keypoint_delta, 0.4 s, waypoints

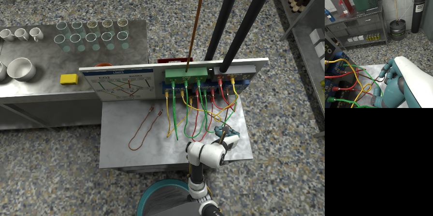R 271 864 237, -5 66 75, 97 21 -12, 13, tips 17 27 106, 17 66 108, 6 43 75, -10 40 66, -22 39 59. Base. Camera 2003, -1 93 36, 100 1 0

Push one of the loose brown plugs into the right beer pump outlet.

R499501501496498501504500500t501500500i500500500m500500500r500500500l500500500 B550597573
